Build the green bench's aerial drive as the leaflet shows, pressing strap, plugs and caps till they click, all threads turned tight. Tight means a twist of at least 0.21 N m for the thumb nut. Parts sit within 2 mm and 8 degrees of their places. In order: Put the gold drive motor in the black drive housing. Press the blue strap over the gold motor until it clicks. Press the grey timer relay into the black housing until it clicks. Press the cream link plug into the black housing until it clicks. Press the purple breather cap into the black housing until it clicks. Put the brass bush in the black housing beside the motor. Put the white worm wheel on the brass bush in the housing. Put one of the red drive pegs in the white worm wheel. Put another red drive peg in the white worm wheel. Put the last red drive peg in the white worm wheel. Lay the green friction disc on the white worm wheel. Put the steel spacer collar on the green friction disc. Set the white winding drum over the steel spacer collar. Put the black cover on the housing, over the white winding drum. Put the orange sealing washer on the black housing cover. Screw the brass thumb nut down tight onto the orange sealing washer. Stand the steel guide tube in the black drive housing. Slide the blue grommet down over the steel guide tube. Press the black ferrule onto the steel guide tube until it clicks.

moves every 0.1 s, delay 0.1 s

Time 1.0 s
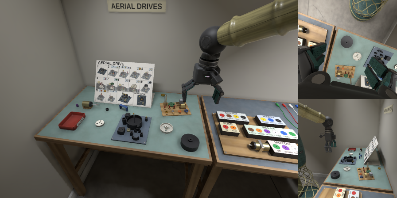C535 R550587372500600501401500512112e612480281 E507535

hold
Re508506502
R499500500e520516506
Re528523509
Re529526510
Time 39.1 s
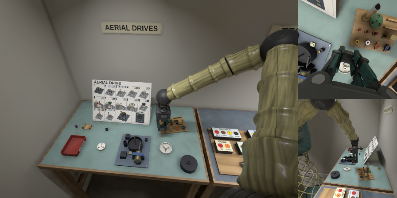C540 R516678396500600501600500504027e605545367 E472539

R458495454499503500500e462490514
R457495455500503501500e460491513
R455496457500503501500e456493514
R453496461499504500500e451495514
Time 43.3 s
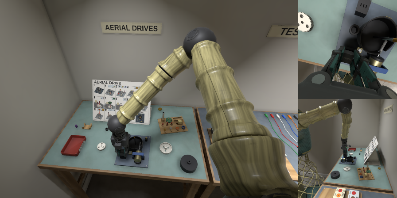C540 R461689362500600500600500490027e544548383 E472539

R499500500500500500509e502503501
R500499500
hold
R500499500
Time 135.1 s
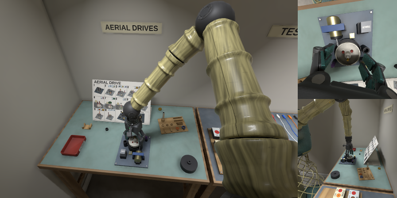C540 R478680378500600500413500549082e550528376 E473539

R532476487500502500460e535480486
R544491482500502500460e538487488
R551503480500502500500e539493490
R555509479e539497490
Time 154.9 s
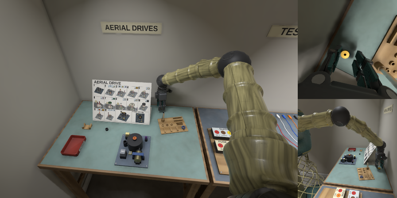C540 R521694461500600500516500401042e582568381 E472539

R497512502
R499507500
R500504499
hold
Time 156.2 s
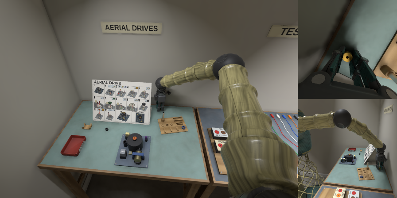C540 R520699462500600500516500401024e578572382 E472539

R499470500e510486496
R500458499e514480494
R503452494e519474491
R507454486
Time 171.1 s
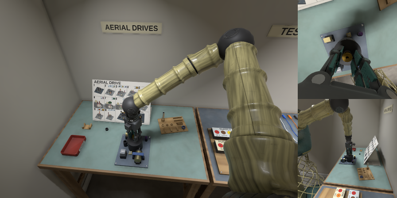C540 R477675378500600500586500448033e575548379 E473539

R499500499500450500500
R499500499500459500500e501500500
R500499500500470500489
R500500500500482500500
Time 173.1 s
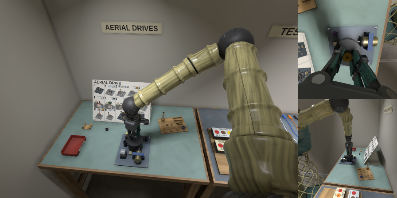C540 R477676378500600500451500413025e575548379 E473539

R500500499500551499500e499501500
R500500499500552499500
R500500499500552500500e499500500
R500500499500551499500e500502501
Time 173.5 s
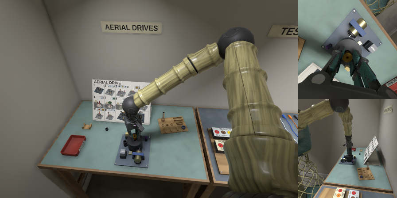C540 R477675378500600500404500471025e575547379 E472539

R500500499500551499500
R500500499500552499500e499499500
R500500499500550499500
R500500499500541499500e500500500
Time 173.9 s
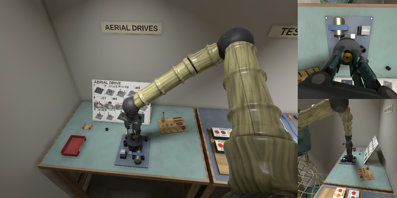C540 R477675378500600500411500546025e575547379 E473539

R500500499500530499500
R500500499500516500500
hold
hold
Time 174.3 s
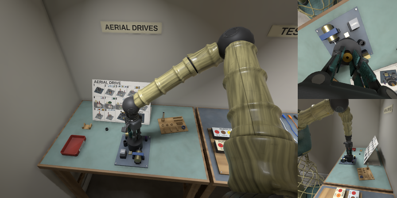C540 R477675378500600500433500575025e574547379 E472539

R500500499500501500510
R500500499500501500508
R500500499500492500500e501501500
R500500500500479500500
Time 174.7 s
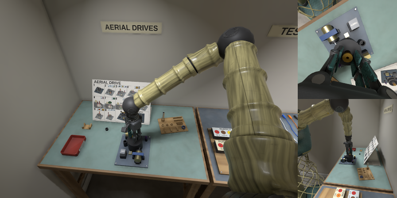C540 R477675378500600500433500575033e574547379 E472539

R500500500500464500500e500503501
R499499500500454500500
R499499500500450500500e500501500
R499500500500449500500
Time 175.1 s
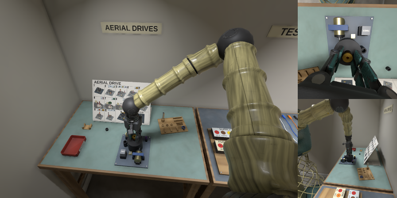C540 R477676378500600500404500528033e574548379 E472539

R500500500500448500500e501501500
R500499500500448500500
R500500499500448500500e501501500
R499500499500449500500
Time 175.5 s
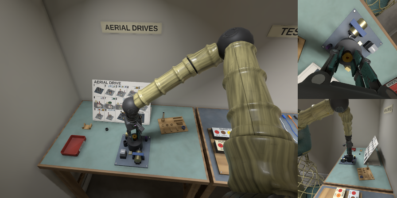C540 R477676378500600500412500453033e574547379 E472539

R500500500500449500500e501502500
R500499500500449500500
R500500500499448500500e501501500
R499499500499448500500e501501500
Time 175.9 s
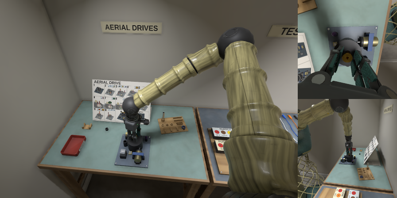C540 R477675378500600500469500405033e574547379 E472539

R500500500500449500500e502501500
R500499499500449501500
R499500499500448500500e501502501
R499500500500449500500
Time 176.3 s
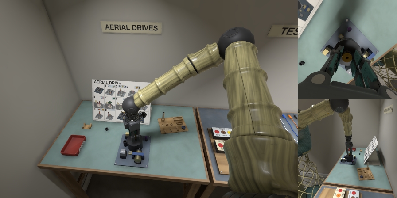C540 R477675378500600500544500410033e575547379 E472539

R500500500500449500500e500500500
R500500500500448500500
R500499499500449500500e501501500
R499499499500451500500
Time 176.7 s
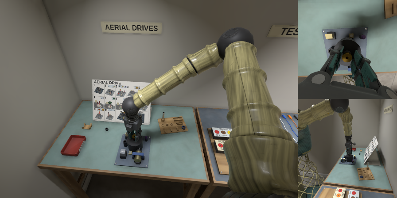C540 R477675378500600501594500466033e574548379 E472539

R500500500499459500500e501501500
R500500500499470500488
R500500500500482501500
hold
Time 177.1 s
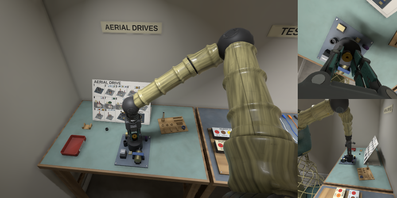C540 R477675378500600500598500520027e575548379 E472539

R500500499500508500500
R500500499500522499500e500502501
R500500499500536499500
R500500499500546500500e500501500
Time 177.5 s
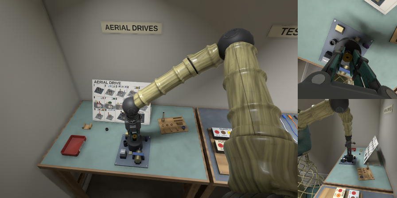C540 R477676378500600500600500501025e575548379 E473539

R500500499500551500500
R500500499500551500500e500501500
R500500499500551499500e500501500
R500500499500552499500e500500500
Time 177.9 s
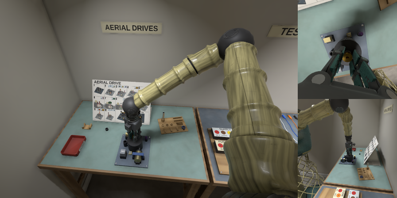C540 R477676378500600500574500433025e575548379 E473539

R500500499500552499500e499499500
R500500499500551499500e499500501
R500500499500551499500
R500500499500552500500e499500500
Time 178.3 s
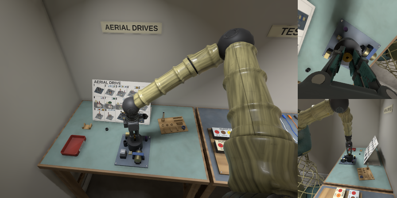C540 R477676378500600500507500400025e575548379 E473539

R500500499500552500500e501503500
R500500499500551499500
R500500499500551499500e499499500
R500500499500552499500e501501500
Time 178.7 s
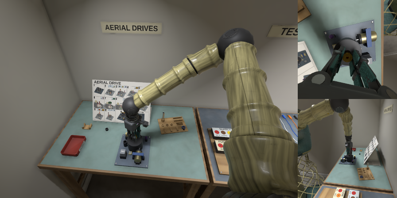C540 R477676378500600500436500423025e574548379 E472539

R500500499500552500500
R500500499500552499500e499501501
R500500499500551499500
R500500499500551500500e500500500
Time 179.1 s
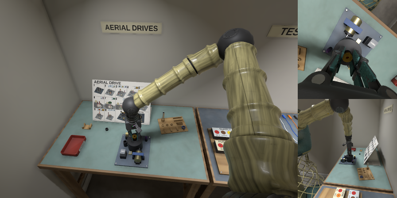C540 R477676378500600500401500490025e575548379 E472539

R500500499500552499500e500500500
R500500499500550499500
R500500499500541499500e500500500
R500500499500530499500
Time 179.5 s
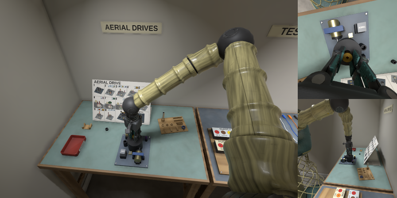C540 R477676378500600500420500560025e574547379 E472539

R500500499500516500500
hold
hold
R500500499500502500510
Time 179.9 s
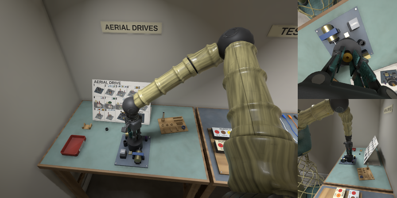C540 R477675378500600500433500575025e574547379 E472539

R500500499500501500508
R500500499500491500500
R500499500500479500500e501501500
R500499500500465500500e501501500
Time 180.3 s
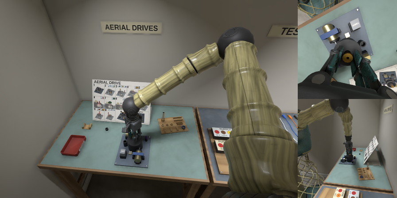C540 R477675378500600500428500569033e574547379 E472539

R500500500500454500500e500501500
R499500500500449500500e500502501
R499499500500449500500
R499499500500449500500e500500500
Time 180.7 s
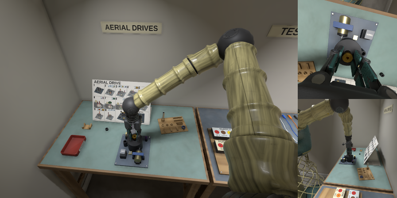C540 R477676378500600500400500509033e575548379 E472539

R500500499500448500500
R500500499500448500500e501501500
R499499500500449500500
R500500500500449500500e501501500
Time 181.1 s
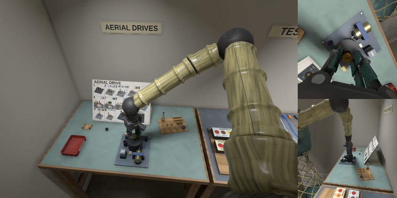C540 R477676378500600501422500437033e575548379 E473539

R500500500500449500500
R500500499499449500500e501501500
R499499500499448500500
R500500500500448500500e501501500
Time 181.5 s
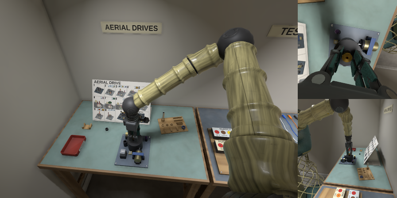C540 R477675378500600500487500401033e574548379 E472539

R499500500500448500500
R500500499500449500500e501501500
R499499500500449501500
R500500500500448501500e502502500
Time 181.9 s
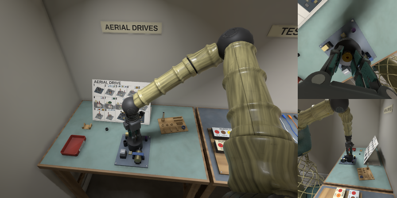C540 R477675378500600500560500420033e574547379 E473539

R500499500500448500500e501503501
R500500499500449500500
R499500499500450500500e500500500
R500500499500459500500
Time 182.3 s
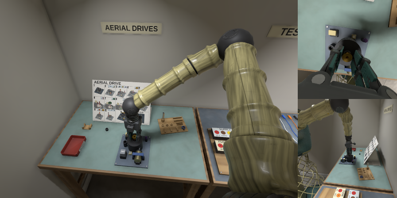C540 R477676378500600500599500484033e575548379 E472539

R500500500500470500489
R500500500500483500500
hold
R500500500500508500500e502503500
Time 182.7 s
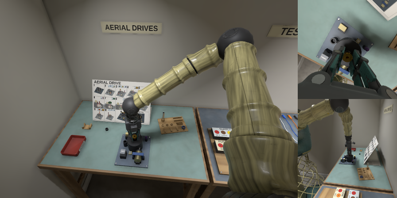C540 R477676378500600501598500522025e574548379 E472539

R500500500500521500500
R500500500500535500496e500501500
R500500500500546500500e500501500
R500500500500551500500e500501500
